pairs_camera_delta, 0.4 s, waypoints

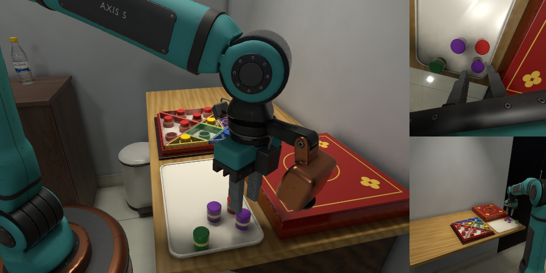R 68 106 443, 0 89 46, 74 -31 60, 33. Camera 366, 0 -89 -46

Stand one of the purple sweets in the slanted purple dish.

position x=+0 y=+23 z=+13
